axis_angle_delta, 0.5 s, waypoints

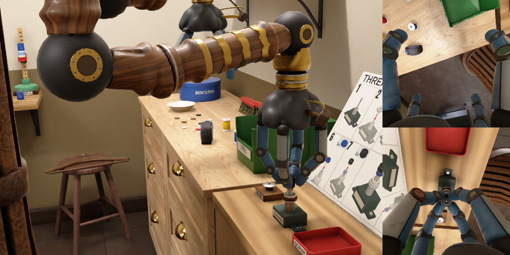R 445 -316 98, 0 0 -100, -46 89 0, 17, tips 0 -18 179, 19 1 179, 0 19 178, -18 0 178. L 587 131 258, 0 0 -100, 0 -100 0, 195, tips 0 110 179, 110 0 179, 0 -110 179, -110 0 179. Camera -255 -940 444, 57 78 -25, 80 -60 -4

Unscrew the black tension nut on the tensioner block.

right position: -0.1 0.0 0.0; rotation: 0.00 0.00 1.00 35.3; gripper: 0.2; thumb: 0.0 1.4 -0.8; index: -2.0 -0.2 -1.2; middle: 0.2 -2.0 -1.1; ring: 1.9 0.0 -1.2
left position: 0.0 0.0 0.0; rotation: -0.58 -0.81 -0.09 0.1
